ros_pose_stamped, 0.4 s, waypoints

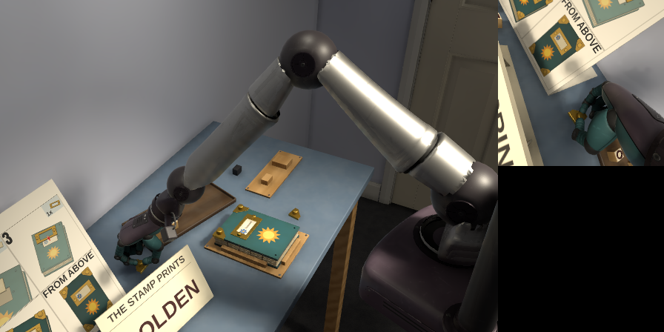R 562 364 33, 0 0 -100, 67 75 0, 2, tips 18 34 106, 19 58 108, 6 44 68, -9 40 60, -21 40 55. Base. Camera -198 748 887, 59 -55 -58, -68 -73 0
pose: {position: {x: 0.5623, y: 0.3637, z: 0.0331}, orientation: {x: 0.356, y: 0.934, z: 0.000, w: 0.000}}
gripper: {position: 0.0018}
thumb: {thumb_x: 0.0176, thumb_y: 0.0337, thumb_z: 0.1061}
index: {index_x: 0.0185, index_y: 0.0576, index_z: 0.1078}
middle: {middle_x: 0.0065, middle_y: 0.0435, middle_z: 0.0676}
ring: {ring_x: -0.0095, ring_y: 0.0404, ring_z: 0.0599}
little: {little_x: -0.0212, little_y: 0.0401, little_z: 0.0546}
base: {forward: 0.0000, left: 0.0000, turn_left: 0.000}

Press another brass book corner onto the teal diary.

pose: {position: {x: 0.5198, y: 0.2721, z: 0.0787}, orientation: {x: 0.357, y: 0.934, z: 0.020, w: 0.001}}
gripper: {position: 0.0005}
thumb: {thumb_x: 0.0186, thumb_y: 0.0397, thumb_z: 0.1030}
index: {index_x: 0.0196, index_y: 0.0508, index_z: 0.1045}
middle: {middle_x: 0.0065, middle_y: 0.0435, middle_z: 0.0636}
ring: {ring_x: -0.0104, ring_y: 0.0414, ring_z: 0.0573}
little: {little_x: -0.0213, little_y: 0.0413, little_z: 0.0520}
base: {forward: -0.0001, left: 0.0000, turn_left: 0.000}
